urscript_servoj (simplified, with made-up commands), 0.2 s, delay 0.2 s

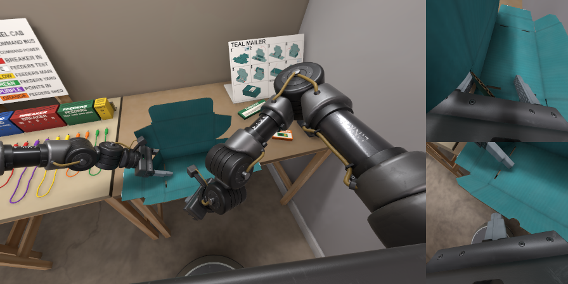R joints 87 2 -118 130 -49 -50 -29, 350 43 48, 30 48 -82, 79 -61 -7, 0. L joints 80 42 -122 99 -5 12 -119, 519 128 20, 14 -79 -60, -99 -14 -5, 78. Torso joints 781. Base. Camera 123 -9 612, 64 -7 -77, -11 -99 0
right: servoj([1.5230, 0.0325, -2.0545, 2.2624, -0.8568, -0.8714, -0.5001])
right: rq_move(255)
left: servoj([1.3982, 0.7386, -2.1241, 1.7269, -0.0943, 0.2007, -2.0840])
left: rq_move(73)
set_torso([0.781])
set_base([0.000, 0.000, 0.0000])

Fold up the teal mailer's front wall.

right: servoj([1.5748, 0.1321, -1.9859, 2.1566, -0.7892, -0.6952, -0.6735])
left: servoj([1.3896, 0.7323, -2.1314, 1.7228, -0.0931, 0.1770, -2.1035])
left: rq_move(74)
